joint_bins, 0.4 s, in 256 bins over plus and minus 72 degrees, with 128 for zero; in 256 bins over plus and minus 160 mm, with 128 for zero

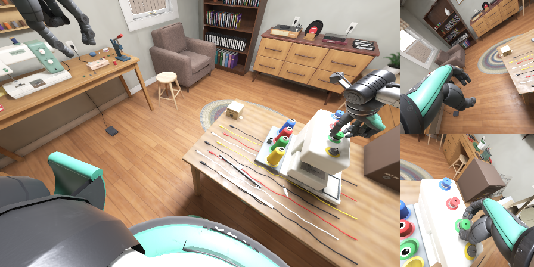R joints 92 51 -97 90 55 -93 107, 552 -338 265, -2 0 -100, 39 -92 -1, 36, tips 15 21 124, 24 71 125, 6 72 125, -10 42 64, -22 39 57. L joints 114 107 -63 127 98 -89 22, 319 399 547, 13 0 -99, -99 0 -13, 40, tips 15 -19 125, 24 -74 126, 6 -74 125, -10 -40 66, -21 -40 59. Torso joints 332. Base. Head 20 48. Camera 94 27 644, 59 23 -77, 34 -94 -2

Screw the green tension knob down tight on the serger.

127 153 128 144 131 182 51 96 128 128 128 128 128 128 128 128 128 128 127 129 129 128 129 128 128 127 128 128 129 128 106 128 128 128 128 128 128 128 128 128 128 128 128 128 128 128 130 128 128 128 128 128
